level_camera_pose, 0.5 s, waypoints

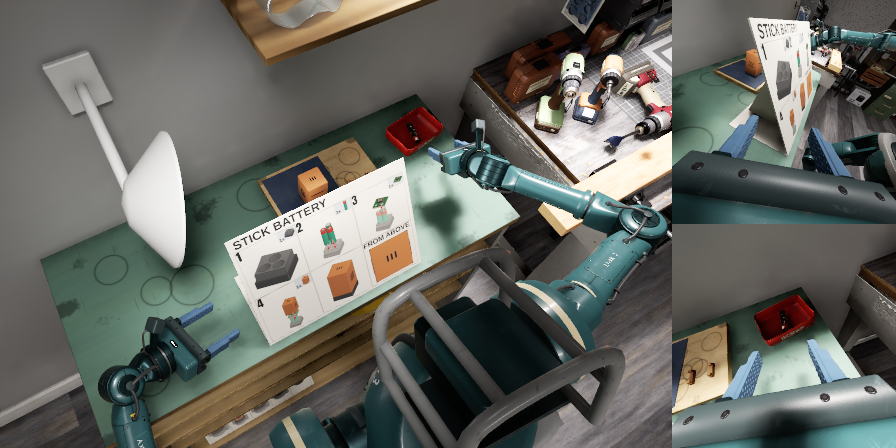R 316 1033 780, -29 61 74, 93 0 36, 64. L -192 972 301, 66 39 65, 73 -9 -68, 70. Base. Camera 2014, 3 88 47, 100 -4 0
R579758445471561574593500536064 L452743325566539565573491432070 B500500500

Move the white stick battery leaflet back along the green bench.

L452742323559541569576500435070
